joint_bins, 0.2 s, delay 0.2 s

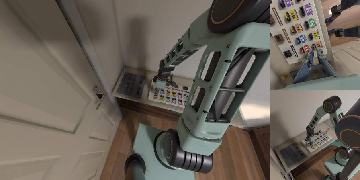R joints -6 28 9 126 -9 26 -66, 402 96 76, 0 1 -100, -100 2 0, 14. Torso joints 439. Base. Camera -13 154 702, 52 15 -84, 28 -96 0

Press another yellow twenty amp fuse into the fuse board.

93 134 113 114 141 134 195 26 128 128 128 128
